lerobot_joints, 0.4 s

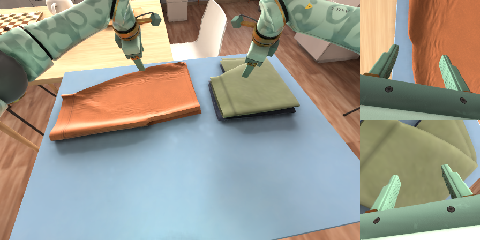R joints 102 34 -93 76 -132 90 -50, 672 -234 105, 31 -6 -95, 88 -37 31, 70. L joints 93 18 -76 58 -139 92 -72, 713 138 101, 32 -7 -94, -94 -11 -32, 70. Torso joints 231. Base. Head 0 55. Camera 186 0 473, 57 0 -82, 0 -100 0
{"right_j1.pos": 101.7, "right_j2.pos": 34.1, "right_j3.pos": -92.9, "right_j4.pos": 76.2, "right_j5.pos": -131.8, "right_j6.pos": 90.0, "right_j7.pos": -49.6, "right_grip.pos": 64, "left_j1.pos": 93.2, "left_j2.pos": 17.8, "left_j3.pos": -76.3, "left_j4.pos": 57.9, "left_j5.pos": -139.4, "left_j6.pos": 91.5, "left_j7.pos": -72.4, "left_grip.pos": 63, "t1.pos": 231.0, "forward.pos": 0.0, "left.pos": 0.0, "turn_left.pos": 0.0, "pan.pos": 0.0, "tilt.pos": 55.0}

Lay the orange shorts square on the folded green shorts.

{"right_j1.pos": 100.4, "right_j2.pos": 32.5, "right_j3.pos": -91.4, "right_j4.pos": 86.4, "right_j5.pos": -135.8, "right_j6.pos": 93.6, "right_j7.pos": -30.0, "right_grip.pos": 64, "left_j1.pos": 91.5, "left_j2.pos": 19.2, "left_j3.pos": -74.7, "left_j4.pos": 61.3, "left_j5.pos": -143.0, "left_j6.pos": 92.5, "left_j7.pos": -55.9, "left_grip.pos": 63, "t1.pos": 231.0, "forward.pos": 0.0, "left.pos": 0.0, "turn_left.pos": 0.0, "pan.pos": 0.0, "tilt.pos": 55.0}
